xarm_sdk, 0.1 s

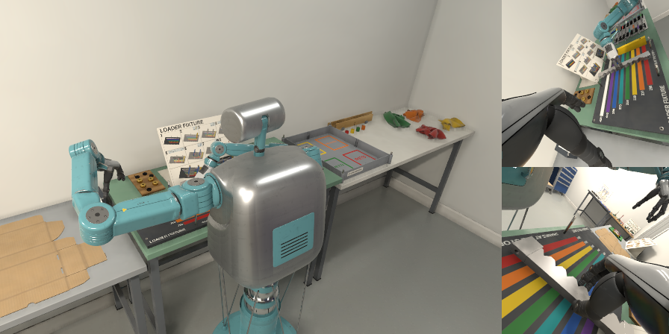R 439 34 34, -1 2 -100, -18 98 2, 25, tips 15 26 124, 24 64 125, 6 67 125. L 400 419 228, 0 0 -100, -71 71 0, 96, tips 15 12 123, 21 -106 124, 4 -106 125. Base. Camera -765 658 970, 69 -51 -50, -57 -82 5
right.set_servo_cartesian([439.4, 33.9, 33.9, 179.0, -0.2, -169.5])
right.set_gripper_position(220)
right.move_thumb(14.9, 25.7, 123.8)
right.move_index(24.0, 64.0, 125.5)
right.move_middle(6.5, 66.9, 125.5)
left.set_servo_cartesian([400.3, 418.8, 227.5, -179.9, 0.2, -135.1])
left.set_gripper_position(850)
left.move_thumb(15.2, 12.0, 123.1)
left.move_index(21.2, -105.7, 124.2)
left.move_middle(4.1, -106.2, 125.3)
base.move(0.0, 0.0, 0.0)

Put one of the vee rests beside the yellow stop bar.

right.set_servo_cartesian([440.0, 29.8, 35.6, 170.4, -0.2, -169.4])
right.set_gripper_position(86)
right.move_thumb(16.1, 36.4, 121.0)
right.move_index(22.9, 58.3, 124.0)
right.move_middle(6.3, 60.0, 123.1)
left.set_servo_cartesian([400.3, 418.6, 227.8, -179.9, 0.2, -135.1])
